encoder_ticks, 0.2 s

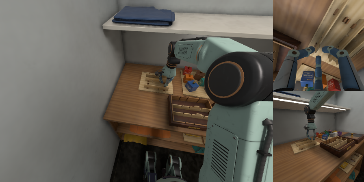R joints -10 26 76 -2 66 11, 548 91 86, 0 0 -100, 100 -2 0, 24, tips 0 -20 147, 17 10 146, -17 10 147. Torso joints 122. Base. Camera 64 222 565, 62 10 -78, 16 -99 0
1939,2339,2915,2024,2804,2178,24,0,-20,147,17,10,146,-17,10,147,122,0,0,2048

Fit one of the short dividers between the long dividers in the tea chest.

1939,2343,2919,2024,2796,2178,15,0,-15,147,13,8,146,-13,8,147,122,0,0,2048
